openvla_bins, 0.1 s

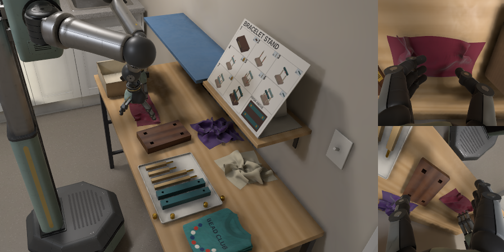R -227 -58 1564, 1 66 75, -94 -25 24, 126, tips 0 -76 145, 23 74 147, 0 74 147, -23 74 147. L -262 -167 1866, -3 79 62, -31 -59 74, 59, tips 0 39 145, 23 -37 147, 0 -38 147, -23 -37 146. Base. Camera 1113, 3 -79 -61

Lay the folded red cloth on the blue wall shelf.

129 133 117 131 121 120 255 128 128 128 128 128 128 128 128 128 128 128 128 130 131 127 128 129 129 120 128 128 128 128 128 128 128 128 128 128 128 128 128 128 128
